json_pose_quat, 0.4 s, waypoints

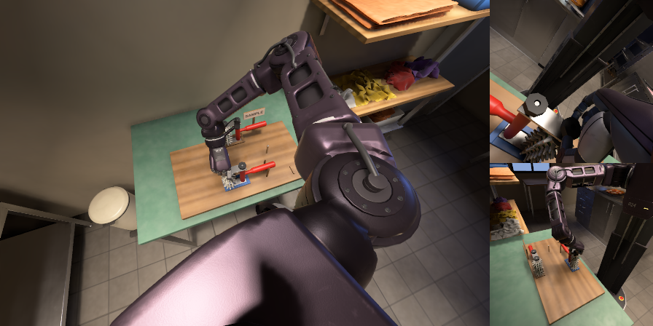R 350 -165 148, 0 -1 -100, -90 43 0, 12, tips 14 22 90, 15 56 92, 6 36 55, -8 33 50, -18 33 45. Base. Head -39 62. Camera 102 -44 711, 37 -30 -88, -64 -77 0
{"arm": {"position": [0.350, -0.165, 0.148], "rotation": [0.004, 0.532, -0.847, 0.002], "gripper": 0.012, "thumb": [0.014, 0.022, 0.090], "index": [0.015, 0.056, 0.092], "middle": [0.006, 0.036, 0.055], "ring": [-0.008, 0.033, 0.050], "little": [-0.018, 0.033, 0.045]}, "base": [0.000, 0.000, 0.000], "head": [-0.688, 1.075]}

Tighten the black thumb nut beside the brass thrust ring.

{"arm": {"position": [0.350, -0.165, 0.147], "rotation": [0.002, 0.118, -0.993, 0.001], "gripper": 0.000, "thumb": [0.015, 0.030, 0.087], "index": [0.016, 0.045, 0.087], "middle": [0.006, 0.037, 0.053], "ring": [-0.008, 0.034, 0.048], "little": [-0.018, 0.034, 0.044]}}
